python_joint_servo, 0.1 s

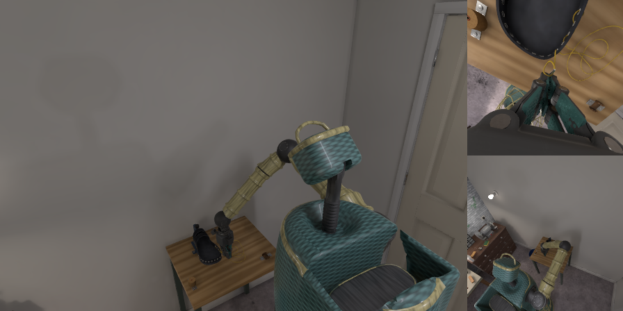R joints 105 2 45 98 -73 -47 64, 641 119 128, -5 -2 -100, 30 -95 0, 1. Torso joints 790. Camera -470 522 1313, 82 -35 -45, -42 -91 -5
arm.servo_j([1.840, 0.042, 0.786, 1.714, -1.272, -0.813, 1.114])
arm.gripper.move(0.001)
torso.move(0.790)

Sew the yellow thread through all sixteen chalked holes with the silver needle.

arm.servo_j([1.850, 0.015, 0.770, 1.708, -1.252, -0.781, 1.352])
arm.gripper.move(0.000)
torso.move(0.791)
